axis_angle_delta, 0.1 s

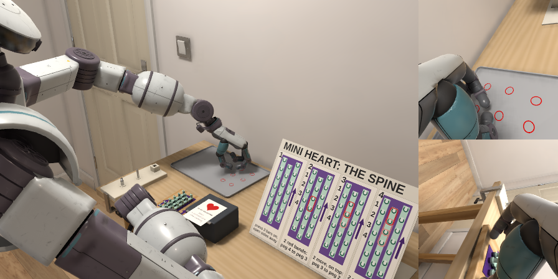R 444 148 32, 63 19 -75, -23 97 5, 46, tips 14 12 151, 20 103 153, 9 54 93. L 840 250 22, -8 -9 -99, -81 59 1, 0, tips 24 -44 133, 27 -73 136, 8 -54 93. Camera 20 -893 832, 48 76 -44, 83 -55 -5

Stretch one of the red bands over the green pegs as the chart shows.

right position: 0.4 0.0 -1.3; rotation: 0.35 0.94 0.02 1.1; gripper: 4.5; thumb: 1.5 0.1 0.1; index: 0.2 0.0 0.0; middle: 0.0 0.0 0.0
left position: 0.0 -0.2 -0.4; rotation: -0.39 -0.92 0.02 0.2; thumb: 0.0 0.0 0.0; index: 0.0 0.0 0.0; middle: 0.0 0.0 0.0
